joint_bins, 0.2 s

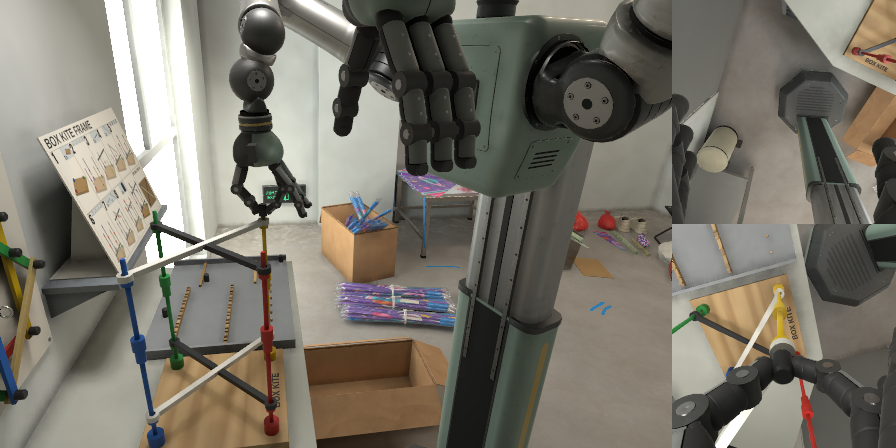R joints 128 40 -123 130 -66 19 25, 407 -184 383, -3 1 -100, -87 49 4, 7, tips 0 -14 143, 23 84 143, 0 11 145, -23 78 145. L joints 163 35 -138 112 -76 51 -122, 441 260 602, 0 0 -100, 0 -100 0, 126, tips 0 76 145, 23 -74 147, 0 -74 147, -23 -74 147. Torso joints 913. Base. Camera 658 570 670, -44 -81 -38, -88 47 2

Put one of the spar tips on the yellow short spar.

130 128 130 129 127 130 129 0 128 128 128 128 128 128 128 128 128 128 128 128 129 129 128 129 128 128 128 255 128 128 128 128 128 128 128 128 128 128 128 128 128 128 128 128
